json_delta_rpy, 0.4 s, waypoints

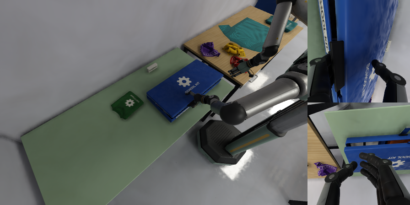R 377 -12 242, 42 0 -91, -2 100 0, 5, tips 0 -12 145, 23 10 146, 0 10 146, -23 10 147. L 468 364 115, 71 2 -70, 70 1 71, 63, tips 0 41 145, 23 -40 147, 0 -40 147, -23 -40 147. Base. Camera 194 1000 1053, 38 -35 -85, -64 -77 3

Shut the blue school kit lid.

{"right": {"position": {"x": -0.1, "y": -0.1, "z": 0.1}, "thumb": {"thumb_x": 0.0, "thumb_y": 0.3, "thumb_z": -0.6}, "index": {"index_x": 0.0, "index_y": 0.1, "index_z": 0.0}, "middle": {"middle_x": 0.0, "middle_y": 0.2, "middle_z": 0.0}, "ring": {"ring_x": 0.0, "ring_y": -0.1, "ring_z": 0.0}}, "left": {"position": {"x": -9.9, "y": -1.1, "z": -3.9}, "rotation": {"roll": 0.0, "pitch": 0.2, "yaw": 0.0}, "thumb": {"thumb_x": 0.0, "thumb_y": -0.1, "thumb_z": 0.0}, "index": {"index_x": 0.0, "index_y": 1.1, "index_z": 0.2}, "middle": {"middle_x": 0.0, "middle_y": 1.2, "middle_z": 0.1}, "ring": {"ring_x": 0.0, "ring_y": 0.3, "ring_z": 0.0}}, "base": {"forward": 0.0, "left": -0.1, "turn_left": 0.0}}
